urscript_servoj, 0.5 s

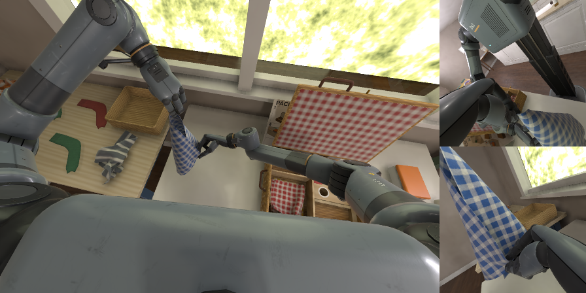R joints 36 28 -80 68 -29 36 132, 394 122 963, -64 62 -46, 70 72 0, 0, tips 16 38 125, 24 52 125, 6 51 125, -13 40 67. L joints 31 62 -16 123 118 -100 -71, 405 169 1224, 4 -10 -99, 68 73 -5, 0, tips 16 -45 123, 24 -52 125, 6 -45 122, -14 -43 56. Torso joints 866. Base. Head 6 63. Camera 113 6 1600, 45 5 -89, 10 -99 0
servoj([0.6279, 0.4836, -1.3986, 1.1811, -0.4995, 0.6353, 2.3121]) # right
rq_move(255) # right
set_thumb([0.016, 0.038, 0.125]) # right
set_index([0.024, 0.052, 0.125]) # right
set_middle([0.006, 0.051, 0.125]) # right
set_ring([-0.013, 0.040, 0.067]) # right
servoj([0.5435, 1.0744, -0.2799, 2.1488, 2.0589, -1.7454, -1.2418]) # left
rq_move(255) # left
set_thumb([0.016, -0.045, 0.123]) # left
set_index([0.024, -0.052, 0.125]) # left
set_middle([0.006, -0.045, 0.122]) # left
set_ring([-0.014, -0.043, 0.056]) # left
set_torso([0.866])
set_base([0.000, 0.000, 0.0000])
set_head([0.1008, 1.0979])

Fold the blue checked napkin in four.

set_thumb([0.022, 0.076, 0.105]) # right
set_index([0.022, 0.031, 0.115]) # right
set_middle([0.006, 0.035, 0.114]) # right
set_ring([-0.013, 0.040, 0.062]) # right
set_thumb([0.022, -0.078, 0.105]) # left
set_index([0.022, -0.030, 0.115]) # left
set_middle([0.006, -0.034, 0.115]) # left
set_ring([-0.013, -0.043, 0.056]) # left
set_base([0.000, 0.000, -0.0003])
